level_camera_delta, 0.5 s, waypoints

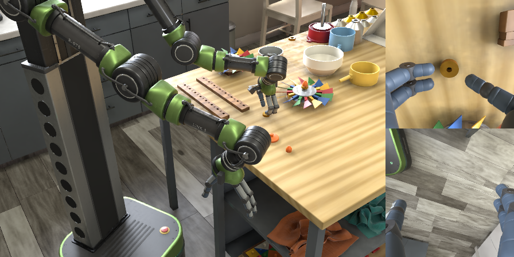R 49 880 912, 0 100 0, 85 0 -53, 126, tips 0 -75 146, 12 74 147, -12 74 147. L 245 986 1548, 0 100 0, -32 0 95, 40, tips 0 29 129, 12 -28 131, -12 -28 131. Base. Camera 1810, -3 56 82, 100 6 0

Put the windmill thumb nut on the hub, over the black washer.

R500500500 L500526500500500500501t500501501i500500500m500500500 B500500500
